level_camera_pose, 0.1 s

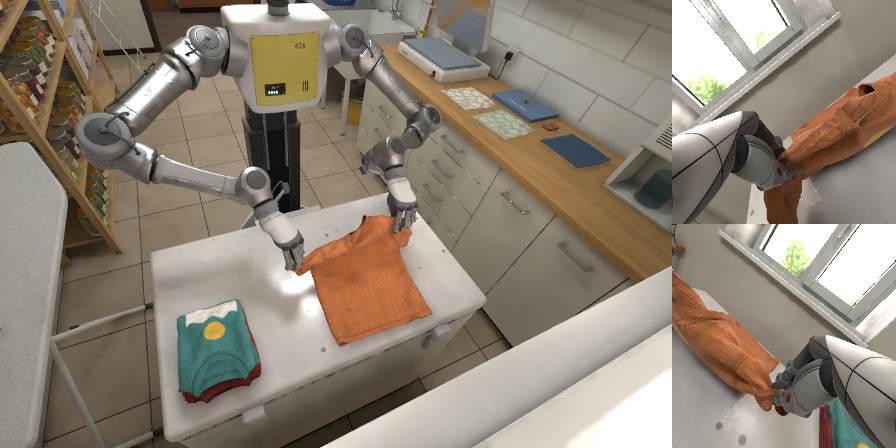R -47 713 492, 20 95 -25, 60 -31 -73, 0, tips 17 40 135, 26 54 136, 7 54 137, -11 51 131. L 248 712 635, 11 95 -30, -32 32 89, 0, tips 17 -43 134, 27 -53 136, 6 -51 136, -11 -51 132. Base. Camera 829, 6 74 66, 100 -9 0
R488678373520595475560469427000t500500500i500500500m500500500r500500500 L562678409511595470468532589000t500500500i500500500m500500500r500500500 B500500500

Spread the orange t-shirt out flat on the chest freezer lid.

R487682377519595476561469427000t507546474i492473485m497483491 L560682413511595471468531589000t506455474i490526486m499514492
